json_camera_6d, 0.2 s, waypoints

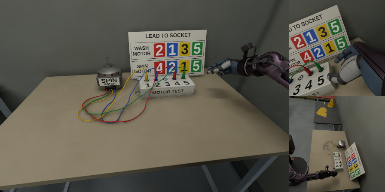R 273 -109 589, -79 24 56, 40 -49 77, 17, tips 13 19 104, 13 60 105, 5 36 62, -8 33 55, -18 33 50. Base. Head -1 35. Camera 385, 0 -81 -58
{"arm": {"position": [0.273, -0.109, 0.589], "rotation": [-0.462, -0.836, -0.295, 0.400, -0.494, 0.772], "gripper": 0.017, "thumb": [0.013, 0.019, 0.104], "index": [0.013, 0.060, 0.105], "middle": [0.005, 0.036, 0.062], "ring": [-0.008, 0.033, 0.055], "little": [-0.018, 0.033, 0.050]}, "base": [0.000, 0.000, 0.000], "head": [-0.013, 0.619]}

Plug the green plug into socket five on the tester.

{"arm": {"position": [0.274, -0.108, 0.587], "rotation": [-0.462, -0.836, -0.295, 0.398, -0.493, 0.774], "gripper": 0.017, "thumb": [0.013, 0.018, 0.104], "index": [0.013, 0.060, 0.105], "middle": [0.005, 0.037, 0.062], "ring": [-0.008, 0.033, 0.055], "little": [-0.017, 0.033, 0.049]}, "base": [0.000, 0.000, 0.000], "head": [-0.013, 0.619]}
